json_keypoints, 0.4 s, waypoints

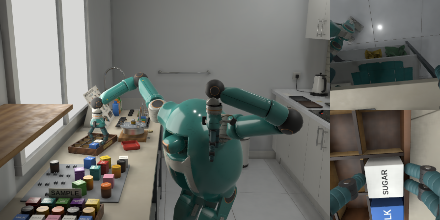R 235 -602 57, -1 -1 -100, -57 82 0, 49, tips 0 -33 145, 12 32 147, -12 33 147. L 267 359 272, -1 0 -100, 76 65 0, 126, tips 0 75 145, 12 -74 147, -12 -74 147. Base. Camera 1205 1229 722, -61 -76 -23, -78 63 0
{"right": {"points": [236.5, -601.0, 177.5, 255.1, -630.2, 57.5, 215.7, -573.8, 57.4], "thumb": [0.0, -33.4, 145.4], "index": [11.5, 32.5, 146.7], "middle": [-11.5, 32.7, 146.7]}, "left": {"points": [267.8, 359.3, 392.2, 322.5, 407.1, 272.0, 211.7, 311.8, 272.5], "thumb": [0.0, 75.1, 145.4], "index": [11.5, -74.0, 146.6], "middle": [-11.5, -74.0, 146.6]}, "base": [0.0, 0.0, 0.000]}

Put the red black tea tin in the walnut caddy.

{"right": {"points": [236.2, -600.1, 201.4, 257.4, -633.0, 81.5, 212.8, -569.2, 81.4], "thumb": [0.0, -38.4, 145.4], "index": [11.5, 36.5, 146.7], "middle": [-11.5, 36.7, 146.7]}, "left": {"points": [267.7, 359.5, 392.5, 322.4, 407.2, 272.3, 211.7, 312.0, 272.8]}, "base": [0.1, 0.2, 0.000]}
